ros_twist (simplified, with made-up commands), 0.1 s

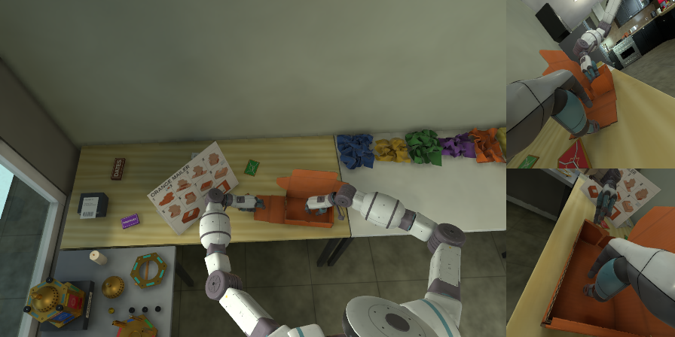R 700 -77 823, -1 1 -100, 45 89 0, 7, tips 21 38 153, 24 77 155, 9 55 93. L 774 197 838, -3 -53 -85, 12 84 -53, 22, tips 20 -26 154, 23 -83 155, 9 -54 93. Base. Camera 88 345 2578, 47 -9 -88, -20 -98 -1

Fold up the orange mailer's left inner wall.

right_twist: {linear: {x: 0.000, y: 0.000, z: 0.000}, angular: {x: 0.00, y: 0.00, z: 0.00}}
right_gripper: {position: 0.022}
right_thumb: {thumb_x: 0.000, thumb_y: 0.000, thumb_z: 0.000}
right_index: {index_x: 0.000, index_y: 0.000, index_z: 0.000}
right_middle: {middle_x: 0.000, middle_y: 0.000, middle_z: 0.000}
left_twist: {linear: {x: 0.000, y: 0.000, z: 0.000}, angular: {x: 0.00, y: 0.00, z: 0.00}}
left_gripper: {position: 0.007}
left_thumb: {thumb_x: -0.002, thumb_y: -0.011, thumb_z: 0.002}
left_index: {index_x: 0.000, index_y: 0.000, index_z: 0.000}
left_middle: {middle_x: 0.000, middle_y: 0.000, middle_z: 0.000}
cmd_vel: {linear: {x: 0.000, y: 0.000}, angular: {z: 0.00}}
